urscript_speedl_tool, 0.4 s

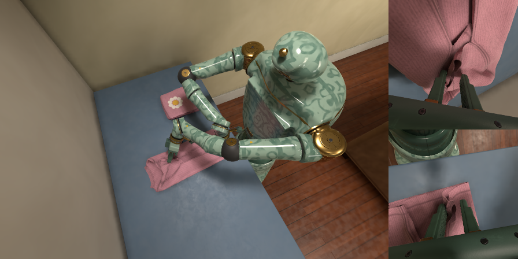R 154 941 368, 23 96 -16, 41 -24 -88, 26. L -152 937 311, -33 80 -50, 3 -52 -85, 25. Base. Camera 971, -2 89 46, 100 2 0

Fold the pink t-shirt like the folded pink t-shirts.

speedl(in_tool([0.000, -0.056, -0.016, 0.00, 0.00, 0.00]), a=5) # right
rq_move(196) # right
speedl(in_tool([0.000, -0.057, -0.034, 0.35, 0.02, -0.06]), a=5) # left
rq_move(196) # left
set_base([0.000, 0.000, 0.000])
